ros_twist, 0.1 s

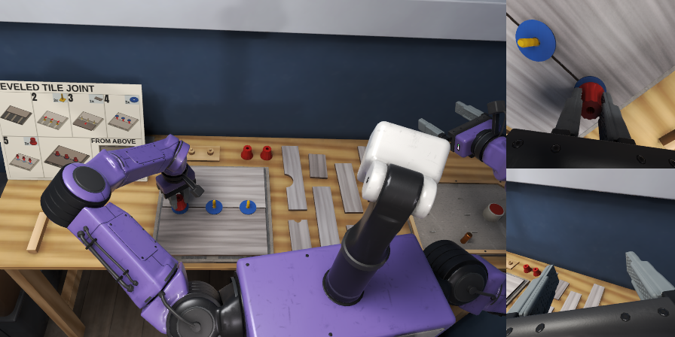R 416 -375 392, 94 16 -29, 23 -95 21, 94. L 498 262 59, 0 0 -100, -44 90 0, 26. Base. Camera -183 236 1048, 60 -16 -78, -19 -98 6

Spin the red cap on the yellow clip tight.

right_twist: {linear: {x: 0.000, y: 0.000, z: 0.000}, angular: {x: 0.00, y: 0.00, z: 0.00}}
right_gripper: {position: 0.094}
left_twist: {linear: {x: 0.000, y: 0.000, z: 0.000}, angular: {x: 0.00, y: 0.00, z: -0.38}}
left_gripper: {position: 0.023}
cmd_vel: {linear: {x: 0.000, y: 0.000}, angular: {z: 0.00}}
